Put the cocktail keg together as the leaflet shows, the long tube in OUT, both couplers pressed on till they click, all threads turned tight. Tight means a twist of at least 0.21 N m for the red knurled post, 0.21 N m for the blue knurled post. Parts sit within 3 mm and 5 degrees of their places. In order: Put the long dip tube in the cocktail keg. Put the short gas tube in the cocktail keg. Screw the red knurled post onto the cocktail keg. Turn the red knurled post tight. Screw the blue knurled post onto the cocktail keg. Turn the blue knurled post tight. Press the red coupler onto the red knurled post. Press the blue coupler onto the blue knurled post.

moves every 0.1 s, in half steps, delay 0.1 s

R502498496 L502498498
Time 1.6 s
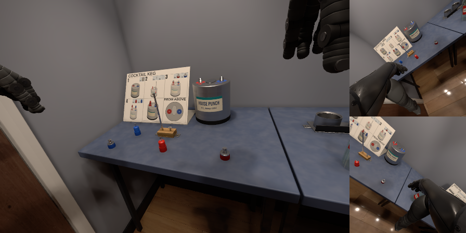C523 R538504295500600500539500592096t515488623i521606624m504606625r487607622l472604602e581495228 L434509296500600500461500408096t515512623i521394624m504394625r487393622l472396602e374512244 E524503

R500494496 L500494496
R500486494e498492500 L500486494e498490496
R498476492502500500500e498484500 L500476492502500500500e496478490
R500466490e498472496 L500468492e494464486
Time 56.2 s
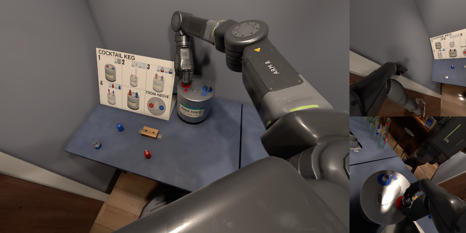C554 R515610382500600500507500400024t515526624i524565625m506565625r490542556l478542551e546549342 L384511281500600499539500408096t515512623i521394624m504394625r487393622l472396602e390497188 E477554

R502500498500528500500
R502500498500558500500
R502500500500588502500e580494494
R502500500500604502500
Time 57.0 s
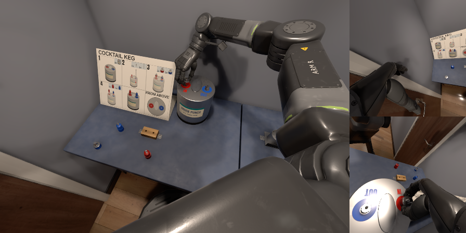C554 R514610382501600500415501447024t515527624i524565625m506565625r490542556l478542551e573547339 L384511281500600500539500408096t515512623i521394624m504394625r487393622l472396602e390497188 E477554

R502500500500606502500
R502500500500596502500
R502500500502584500500
R502500500502570500500e521456479
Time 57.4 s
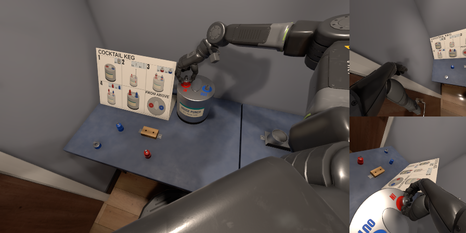C554 R514610382500600500402500517024t514527624i524565625m506566625r490542556l478542551e591541331 L385511281500600500539500408096t515512623i521394624m504394625r487393622l472396602e390497188 E477554

R500500500500560500500
R500500500500554500500
R502500500500554500500
R502500500500554500500e494478498
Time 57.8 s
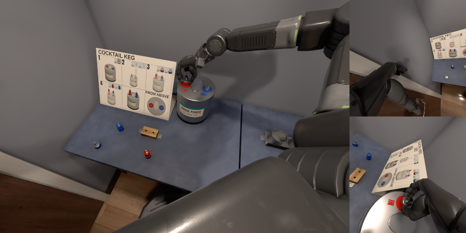C554 R514610382500600500418500557024t514527624i524565625m506566625r490542556l478542551e593532328 L384511281500600499539500408096t515512623i521394624m504394625r487393622l472396602e390497188 E477554

R502500500500554500500e502506500
R502500500500556500500t503514497r500501500e504524504
R502500500500558500500e500532508
R502500500500578500500e491542516
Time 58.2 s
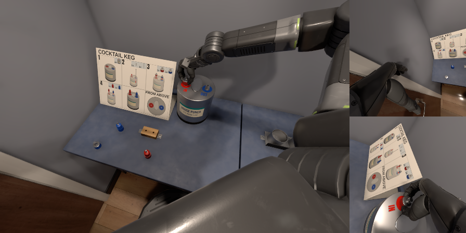C554 R514610382500600500446500584024t515527624i524565625m506566625r490543556l478542551e593531328 L385511281500600499539500408096t515512623i521394624m504394625r487393622l472396602e390497188 E477554

R502500502500600500500
R502500502500614500500
R500500502500616500500
R500500502500616500500e404500542
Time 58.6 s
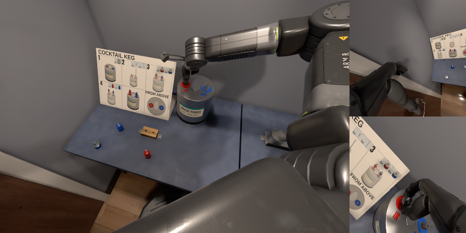C554 R515610382500600500513500599024t516527624i524565625m506565625r490543556l478542551e586537333 L384511281500600500539500408096t515512623i521394624m504394625r487393622l472396602e390497188 E477554

R502500502500618500500
R502500500500618498500e399504531
R502500500498616500500e403508525
R502500500498616500500
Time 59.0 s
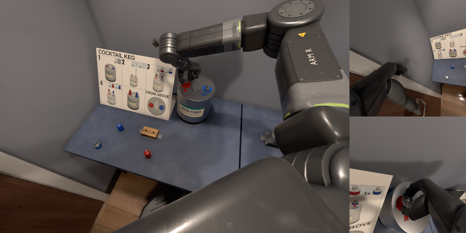C554 R515610382500600501582500557024t515526624i524565625m506565625r490543556l478542551e567538340 L385511281500600500539500408096t515512623i521394624m504394625r487393622l472396602e390497188 E477554

R504500500498614500500e426520511
R504500500498600500500e434510507
R502500500498580500500e448496500
R502498498500548500500
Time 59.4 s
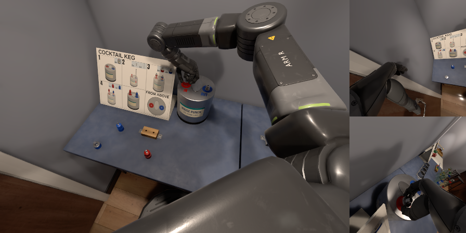C554 R515610382500600500599500485024t515526624i524565625m506565625r490543556l478542551e551540342 L385511281500600499539500408096t515512623i521394624m504394625r487393622l472396602e390497188 E477554

hold
Rt503512497i499496499m500494498
Rt502513497i499495499m500493498
R504500500t502511497i499496499m500494498
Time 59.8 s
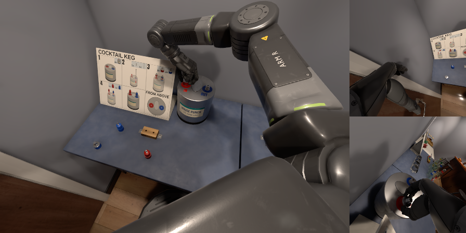C554 R515610382500600500596500471024t515526624i524565625m506565625r490543556l478542551e547540342 L385511281500600499539500408096t515512623i521394624m504394625r487393622l472396602e390497188 E477554

Rt500504499i500498499m500498499
R504500500500498502500t500499500i500501500m500501500
Rt500499500
R502498500500494500500t500499500i500502500m500502500
R502498500500472500500t500498500i500503500m500503500
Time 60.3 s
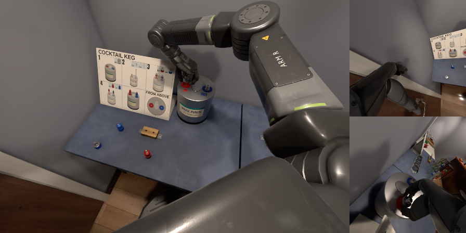C554 R515610382500600500596500472027t515524624i524566625m506566625r490543556l478542551e548540342 L384511281500600500539500408096t515512623i521394624m504394625r487393622l472396602e390497188 E477554

R500498500500444500500t500496500i500505500m500506500r500500501l500500501e520478497
R502498500500414500500t500496500i500505500r500498503l501498503
R502498498500392500500m500504500r500498506l501497504e556462489
R502496498500382500500t500499500i500502501r500500504l500499504
